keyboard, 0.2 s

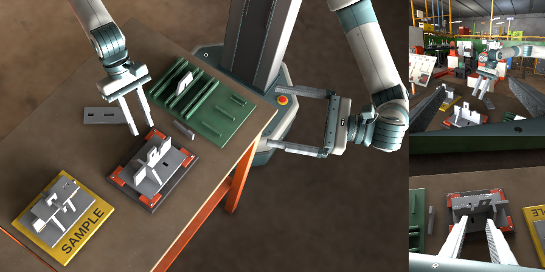R -69 1335 751, 32 84 -45, -80 -1 -60, 38. L 255 1131 678, -98 7 19, 17 -19 97, 128. Camera 1477, 7 88 48, 100 -8 0

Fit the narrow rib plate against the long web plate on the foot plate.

R> d16 f2 w26 e8
